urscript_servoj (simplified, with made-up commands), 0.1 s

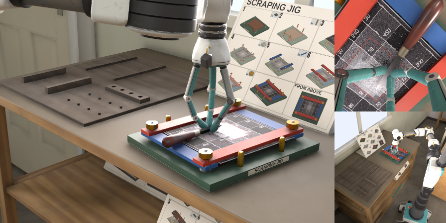R joints 70 81 -77 113 84 -85 -49, 460 -484 49, -3 0 -100, 18 98 -1, 5, tips 0 -12 199, 2 6 198, -7 5 198. Torso joints 374. Base. Camera -528 -985 508, 79 49 -36, 53 -85 0
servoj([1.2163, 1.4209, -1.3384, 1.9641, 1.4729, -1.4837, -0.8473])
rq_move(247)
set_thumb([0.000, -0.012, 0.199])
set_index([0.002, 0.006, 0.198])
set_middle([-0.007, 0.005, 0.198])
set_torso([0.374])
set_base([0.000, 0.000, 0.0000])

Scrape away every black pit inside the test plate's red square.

servoj([1.1813, 1.5137, -1.3266, 1.9174, 1.5162, -1.4333, -0.5731])
rq_move(255)
set_thumb([0.000, -0.006, 0.198])
set_index([-0.003, -0.001, 0.196])
set_middle([-0.002, 0.002, 0.197])
set_base([0.000, 0.000, 0.0004])
